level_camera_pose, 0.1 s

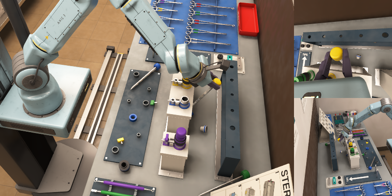R 231 719 641, 72 69 6, 4 5 -100, 28. Base. Camera 917, 0 77 63, 100 0 0
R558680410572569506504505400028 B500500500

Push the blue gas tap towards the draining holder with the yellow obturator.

R557683411572569506504506400000
